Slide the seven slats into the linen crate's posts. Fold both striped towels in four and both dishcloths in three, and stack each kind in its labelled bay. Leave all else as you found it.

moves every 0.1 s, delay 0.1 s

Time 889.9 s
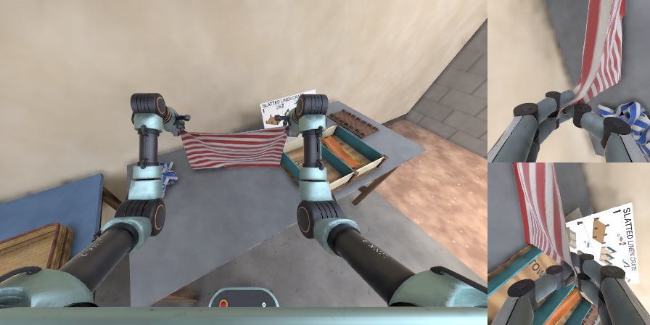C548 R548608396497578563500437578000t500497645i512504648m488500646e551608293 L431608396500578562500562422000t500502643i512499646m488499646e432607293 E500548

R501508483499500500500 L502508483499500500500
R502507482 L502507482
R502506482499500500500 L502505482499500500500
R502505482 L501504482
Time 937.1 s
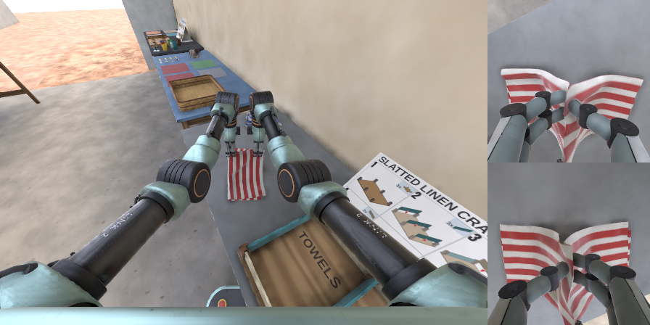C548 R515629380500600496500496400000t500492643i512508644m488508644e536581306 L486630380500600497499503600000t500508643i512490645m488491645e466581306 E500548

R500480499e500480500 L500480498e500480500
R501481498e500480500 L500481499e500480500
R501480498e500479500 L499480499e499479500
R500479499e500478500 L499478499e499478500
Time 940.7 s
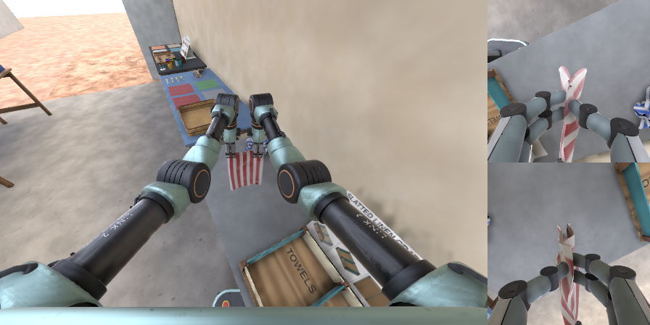C548 R515631380500600497500497400000t500492643i512508644m488508644e536581306 L486631380500600496499504600000t500508643i512490645m488491645e466580306 E500548

hold
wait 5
B498502497
B495506490
B491511480
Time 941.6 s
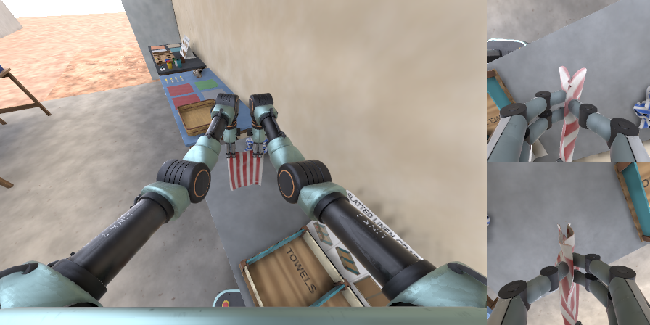C548 R515631380500600496500496400000t500492643i512508644m488508644e535581306 L486631380500600496499504600000t500508643i512490645m488491645e465580305 E500548

B487517471
L498498496 B483522462
B480527454
B477531448
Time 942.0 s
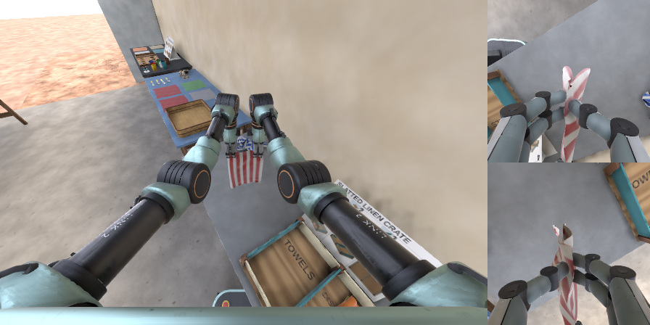C548 R515631380500600496500496400000t500492643i512508644m488508644e535581305 L486631380500600496499504600000t500508643i512490645m488491645e465581305 E500548

B474535441
B472539434
B470542429
B468545424
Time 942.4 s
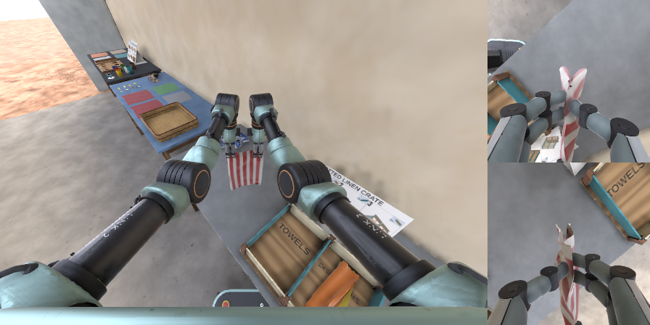C548 R515631380500600496500496400000t500492643i512508644m488508644e535581308 L486631380500600496499504600000t500508643i512490645m488491645e465581306 E500548

Rm500482491 B467547421
B466548419
B466549418
B465550416
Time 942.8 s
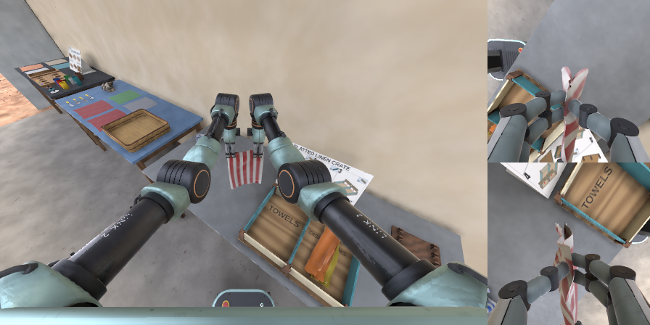C548 R515631380500600497500497400000t500492643i512508644m488508644e535581309 L486631380500600496499504600000t500508643i512490645m488491645e465580307 E500548

B465550416
B466548418
B467547421
B468545424
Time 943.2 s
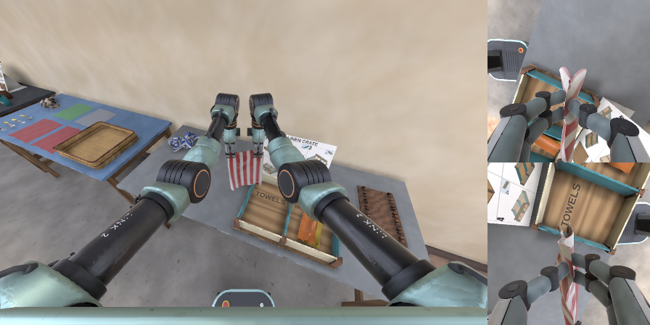C548 R515631381500600497500497400000t500493643i512508644m488508644e535581309 L486631380500600497499503600000t500508643i512490645m488491645e465580307 E500548

B469543427
B472539434
B474536439
B478530448
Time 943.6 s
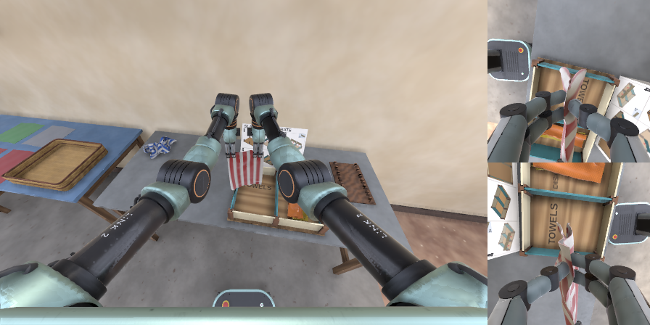C548 R515631381500600497500497400000t500493643i512508644m488508644e535581308 L486631380500600497499503600000t500508643i512490645m488491645e465580307 E500548

B481526456
B483522462
B487517471
B491511480
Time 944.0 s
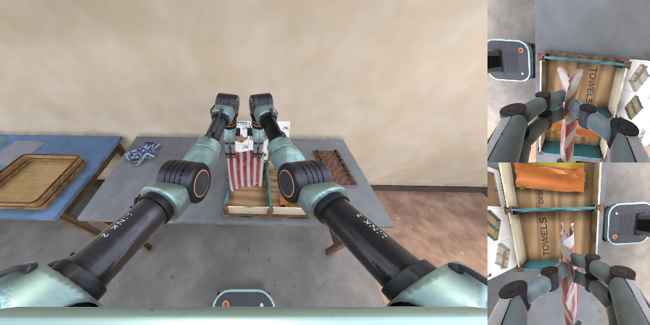C548 R515631381500600496500496400000t500493643i512508644m488508644e536581307 L486631380500600496499504600000t500508643i512490645m488491645e466580306 E500548

B495505490
hold
hold
hold
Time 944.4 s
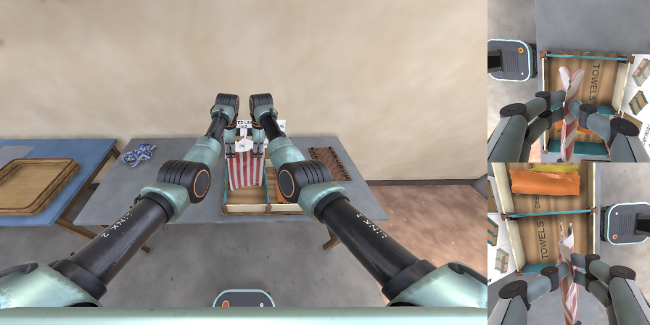C548 R515631381500600497500497400000t500493643i512508644m488508644e536581306 L486631380500600497499503600000t500508643i512490645m488491645e466580306 E500548

hold
hold
hold
hold
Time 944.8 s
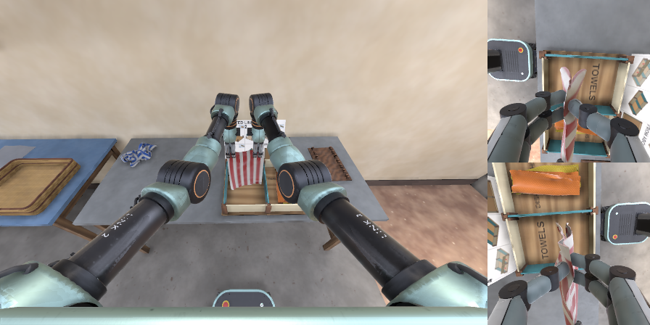C548 R515631380500600497500497400000t500493643i512508644m488508644e536581306 L486631380500600497499503600000t500508643i512490645m488491645e466581306 E500548

hold
hold
hold
hold
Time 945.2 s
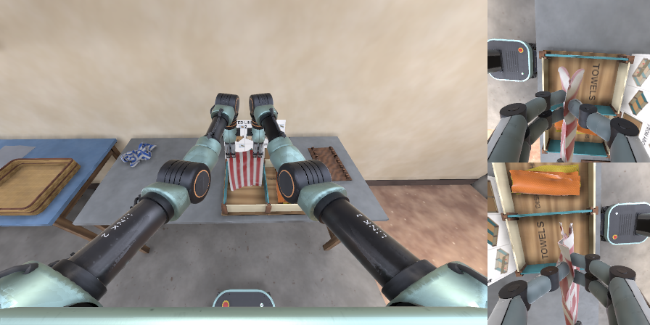C548 R515631380500600496500496400000t500493643i512508644m488508644e536581306 L486631380500600496499504600000t500508643i512490645m488491645e465580305 E500548

hold
hold
hold
hold
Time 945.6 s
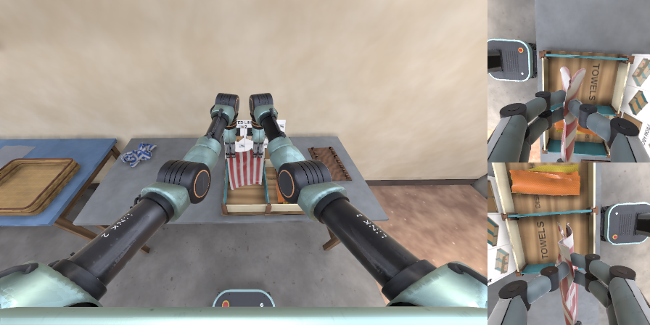C548 R515631380500600497500497400000t500493643i512508644m488508644e536581306 L486631380500600496499504600000t500508643i512490645m488491645e466581306 E500548

hold
hold
hold
hold
hold
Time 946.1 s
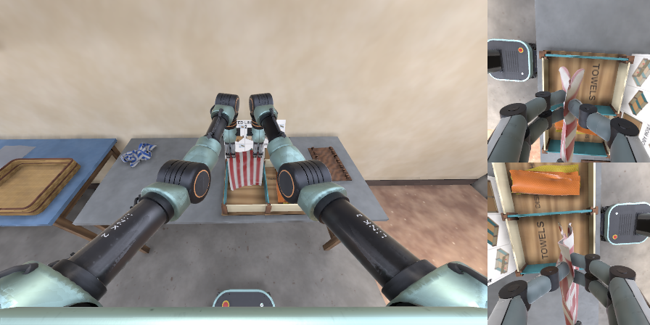C548 R515631380500600497500497400000t500493643i512508644m488508644e536581306 L486631380500600496499504600000t500508643i512490645m488491645e466581306 E500548

hold
hold
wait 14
R500495502502500500500 L500496502502500500500
R500491505504500500500 L500491505504500500500
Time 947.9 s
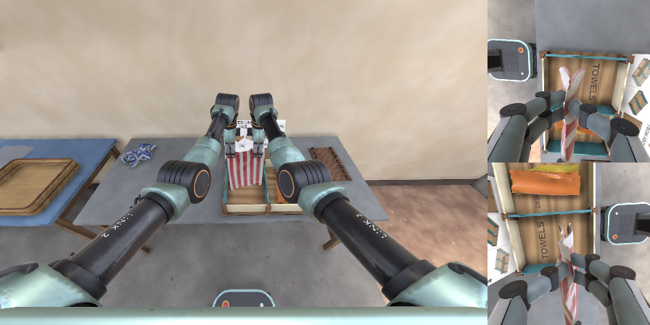C548 R515631380500600497500497400000t500493643i512508644m488508644e536581306 L486631380500600497499503600000t500508643i512490645m488491645e466581306 E500548

R500485510506500500500 L500485510506500500500
R501481514508501500500 L500481514508501500500
R501475520510501500500 L500475519510501500500
R501473522512501500500 L500472522512501500500
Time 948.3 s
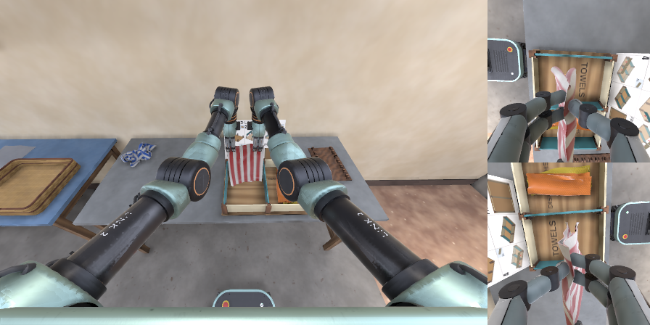C548 R515625386500600506499506400000t500493643i512508644m488507644e536579306 L486625386500600506499494600000t500508643i512490645m488491645e466579306 E500548

R501470523513501500500 L500470523513500500500
R500469523513500500500 L500469523513500500500
R500468523513500499500 L500468523514500500500m500519490
R500469523514500499500 L500469523514500500500
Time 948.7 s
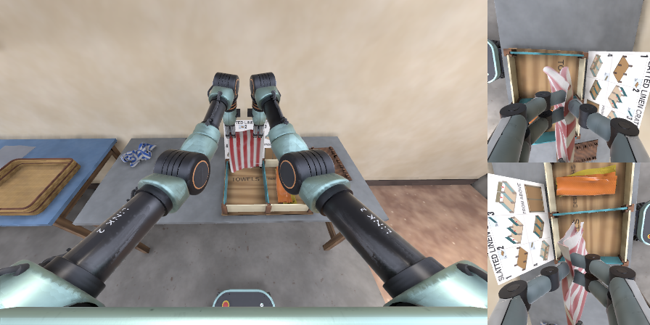C548 R515612397500597524499524403000t500493643i512508644m488507644e535574308 L487612397500597524500476597000t500508643i512490645m488492645e466574307 E500548

R500469523514500500500 L500469523514500500500
R500471521513500500500 L499470521513500500500
R501472519512500500500 L500473519512500500500
R500477515510500500500 L500478515510500500500
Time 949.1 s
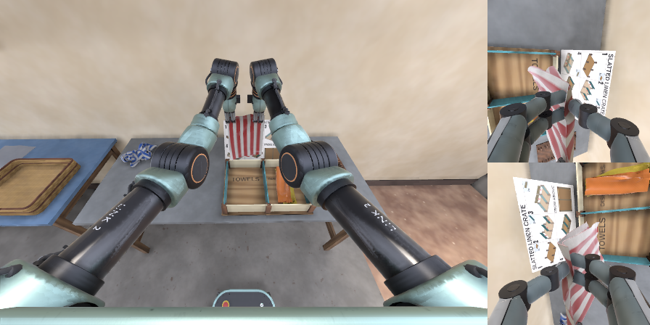C548 R515600408501591542499542409000t500493643i512508644m488507644e535569309 L487599407500590543500457590000t500508643i512490645m488492645e466570309 E500548

R501483511508500500500 L500483511507500500500i500520491
R500489506505500500500 L499488507505500500500
R500494502503500500500 L499494502503500500500
hold
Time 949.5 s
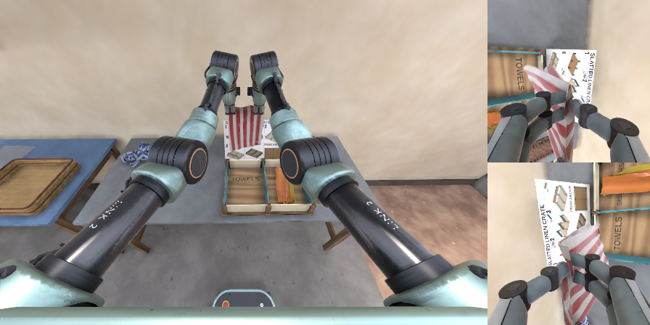C548 R515593413501586551499551414000t500493643i512508644m488507644e535567310 L487593412500586551500449586000t500508643i512490645m488492645e466566309 E500548

R501499499 L500499498
hold
hold
hold
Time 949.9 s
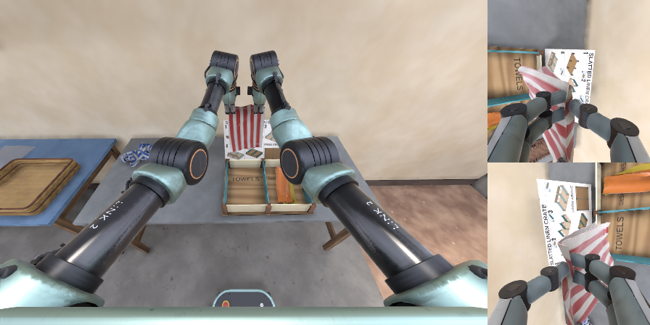C548 R515593413500586551499551414000t500493643i512508644m488507644e535567309 L487593412500586551500449586000t500508643i512490645m488492645e466567309 E500548

R500501498 L500500498
R500504498e501504500 L499504498e499504500
R500509498e501509501 L499509498e499509501
R500514498e501514501 L499515499e499514501
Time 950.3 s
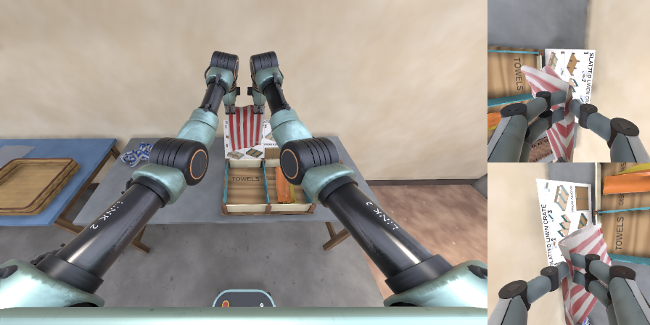C548 R515593413500586551499551414000t500493643i512508644m488507644e535566310 L487593412500586551500449586000t500508643i512490645m488492645e466566309 E500548

R500518499e501518501 L500518499e499518501
R500522499e501522500 L500522499e499522500
R501525498e501524500 L500525498e500525500
R501528498e501526499 L500528498e500526499
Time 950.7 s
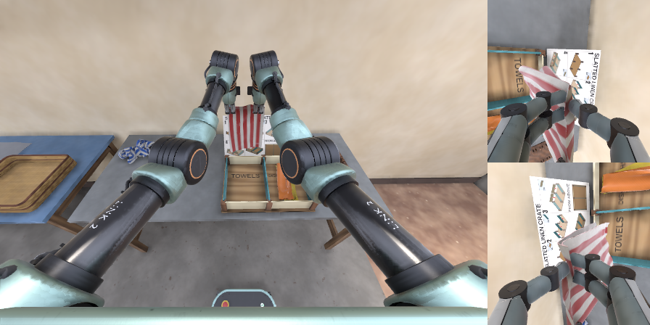C548 R515593413500586551499551414000t500493643i512508644m488507644e535565309 L487593413500586551500449586000t500508643i512490645m488492645e466565309 E500548

R500525498e501523500 L500525498e500523500
R500522498e501521500 L499522498e499522500
R500520498e501520500 L499520498e499520500
R500519498e501519500 L500520498e499519500
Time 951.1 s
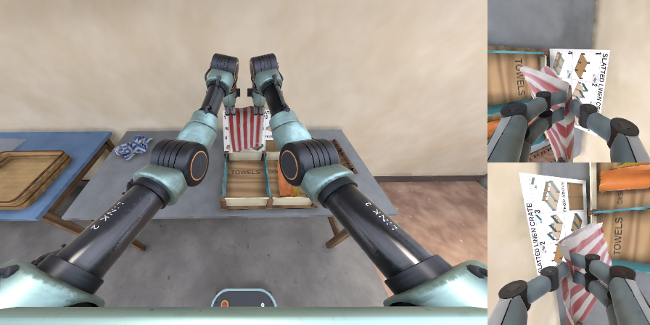C548 R515595413500586551499551414000t500493643i512508644m488507644e535567309 L487595412500586551500449586000t500508643i512490645m488492645e466567309 E500548

R501519498e501518501 L500518499e499518501
R501519499e501519501 L500519499e499519501
R501522499e501521501 L499521498e499522501
R500522499e501522500 L499522498e499522500
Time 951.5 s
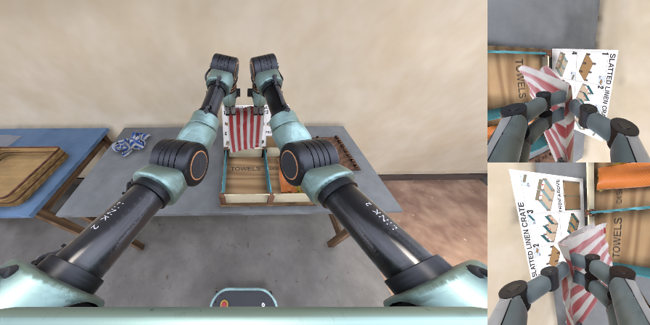C548 R515595413501586551499551414000t500493643i512508644m488507644e535566309 L487595413500586551500449586000t500508643i512490645m488492645e466566309 E500548

R500520498e500520500 L499520499e499520500
R500520498e500520500 L500520499e499520500
R500520498e501520500 L500520498e499520500
R501519498e501520501 L500520498e500520500
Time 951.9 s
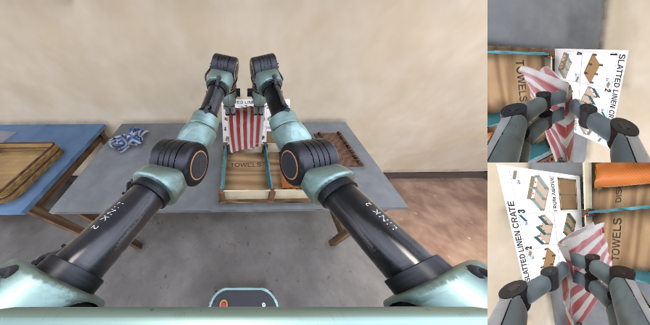C548 R515595413501586551499551414000t500493643i512508644m488507644e535566309 L487595413500586551500449586000t500508643i512490645m488492645e466566309 E500548

R501519499e501520501 L500519499e499520500
R500522499e501522500 L500522498e499522500
R500522498e501522500 L499522498e499522500
R500520498e501520500 L499520499e499520500
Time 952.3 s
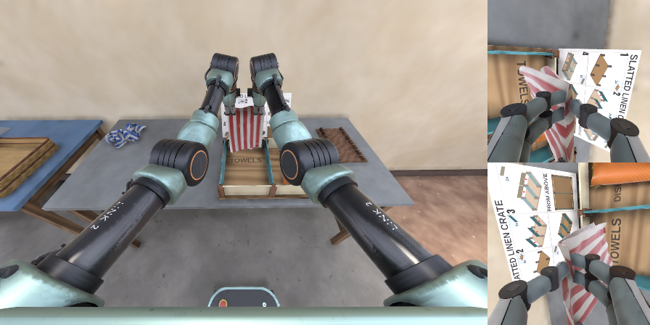C548 R515595413500586551499551414000t500493643i512508644m488507644e535566309 L487595412500586551500449586000t500508643i512490645m488492645e466566309 E500548

R500521498e501520500 L500520499e499520500
R500520499e501520501 L500520498e499520500
R501517499e501518501 L500517498e499519501
R501512499e501514501 L500512499e499515501
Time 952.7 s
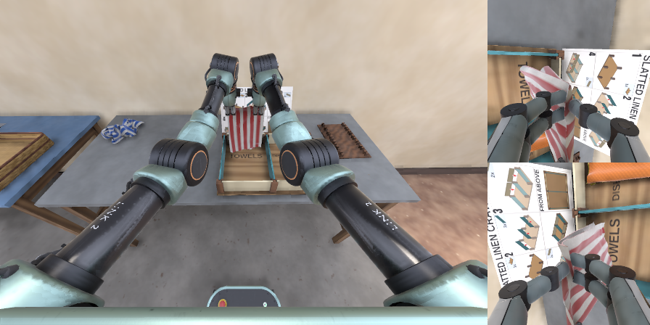C548 R515594413500586551499551414000t500493643i512508644m488507644e535566309 L487595412500586551500449586000t500508643i512490645m488492645e466566309 E500548

R500507498 L500507499
R500502498
hold
hold
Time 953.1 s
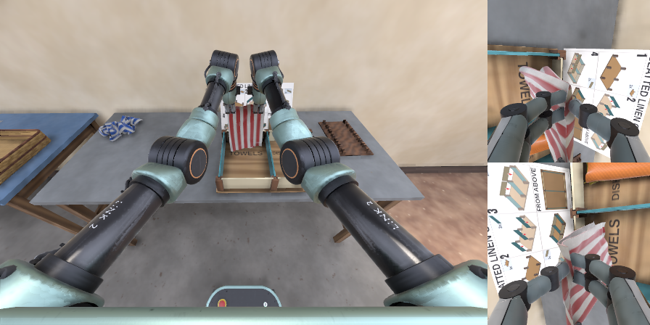C548 R515593413501586551499551414000t500493643i512508644m488507644e535566309 L487593413500586551500449586000t500508643i512490645m488492645e466566309 E500548

hold
hold
R501500500501500500500 L499500500501500500500
R501500502502500500500 L499501502502500500500
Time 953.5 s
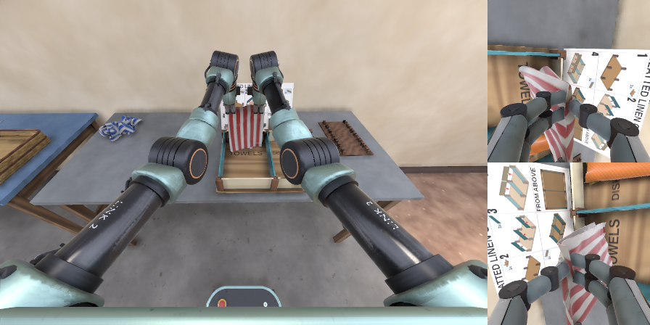C548 R515593413501586551499551414000t500493643i512508644m488507644e535567310 L487593413500586551500449586000t500508643i512490645m488492645e466566309 E500548

R501501506504500500500 L500502505504500500500
R501502508506500500500 L500503508506500500500
R501504510507501500500 L500503510507500500500
R500505511508501500500 L500504511508500500500
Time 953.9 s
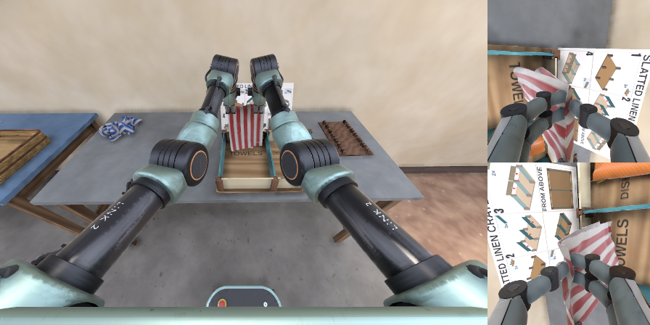C548 R515594416500582557499557418000t500493643i512508644m488507644e536568309 L487594416500582557500443582000t500508643i512490645m488492645e466568309 E500548

R500504512508500500500 L499504512509500500500
R500505512508500500500 L499505512509500500500
R501505512509500501500 L499505512508500500500
R500505512509500501500 L499505512508500500500
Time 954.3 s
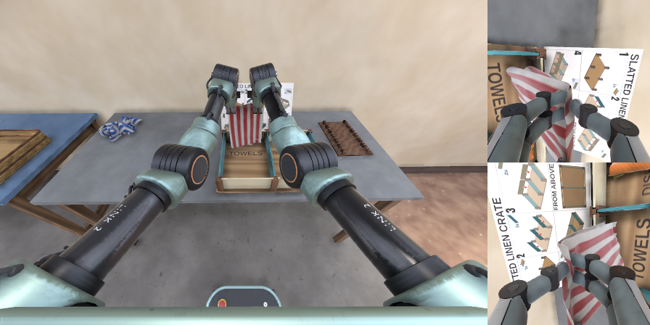C548 R515596421501577564499564423000t500493643i512508644m488507644e536570309 L487596421500576565500435576000t500508643i512490645m488492645e466571309 E500548

R500505511509500500500 L499505511509500500500
R500506508508500499500 L499507508508500500500
R500510502 L499509502
R501511498501500500500 L500510498501500500500
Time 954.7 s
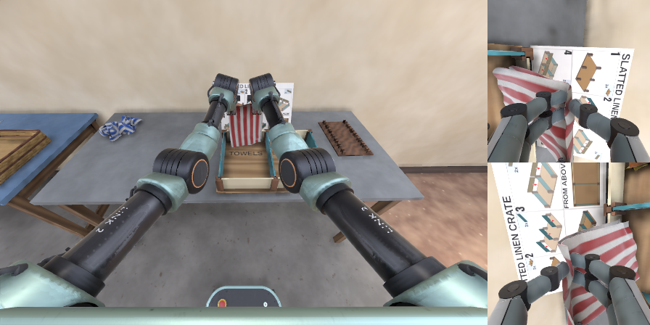C548 R515599427501568574499574432000t500493643i512508644m488507644e536573308 L487599426500568574500426568000t500508643i512490645m488492645e465573308 E500548

R501510497499500500500 L500510497499500500500
R501507497 L500508497
R500503497 L499504497
hold
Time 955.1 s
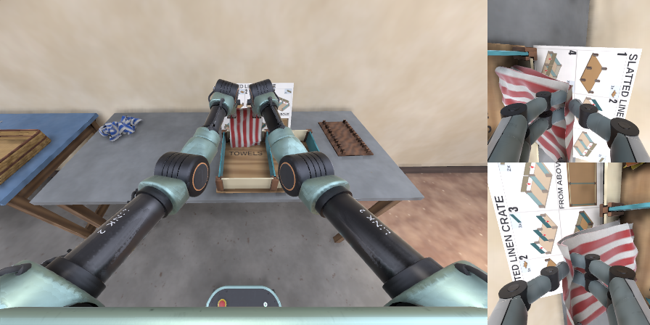C548 R515603426501568573499573432000t500493643i512508644m488507644e536576307 L487603426501568573500427568000t500508643i512490645m488492645e465576307 E500548

hold
hold
hold
hold
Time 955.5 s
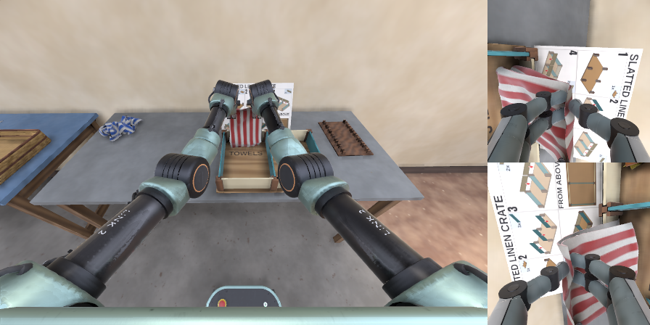C548 R515603426501568573499573432000t500493643i512508644m488507644e535576307 L487603426501568573500427568000t500508643i512490645m488492645e466577307 E500548

hold
hold
hold
hold
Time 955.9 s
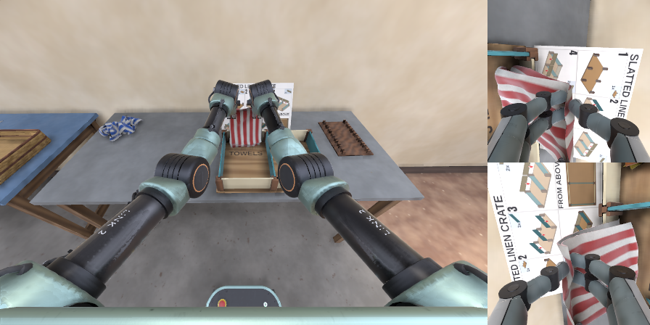C548 R515603426501568573499573432000t500493643i512508644m488507644e535576307 L487604426501568573500427568000t500508643i512490645m488492645e466577307 E500548

hold
hold
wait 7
R501500497499500501500 L500499498499500500500
R501500496497500501500 L500499496498500500500
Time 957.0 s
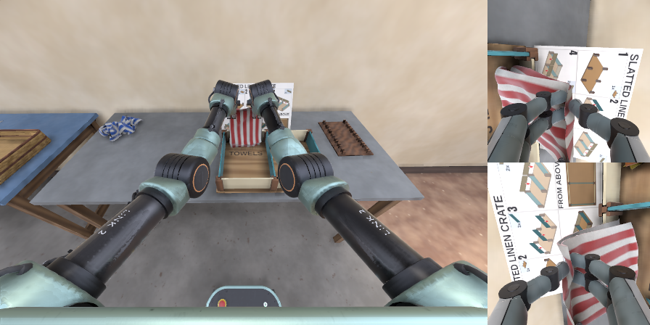C548 R515603426501568573499573432000t500493643i512508644m488507644e535576307 L487604426501568573500427568000t500508643i512490645m488492645e466577307 E500548

R501501494496500500500 L500500494496500500500
R501500492495500500500 L500501492495500500500
R500501490494500500500 L499501490494500500500
R500502489493500500500 L500502488493500500500
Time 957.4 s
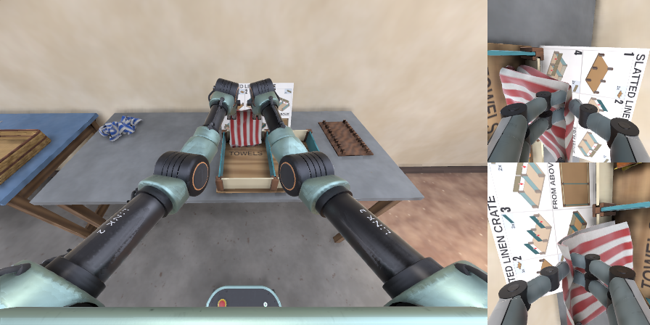C548 R515604424500572569498569428000t500493643i512508644m488507644e536575308 L487604424501572569500431572000t500508643i512490645m488492645e466575307 E500548

R500503487493500500500 L500502488493500500500
R501503487493500500500 L500503488493500500500
R501505487492500500500 L500504487492500500500
R501504487492500500500 L500504487492500500500
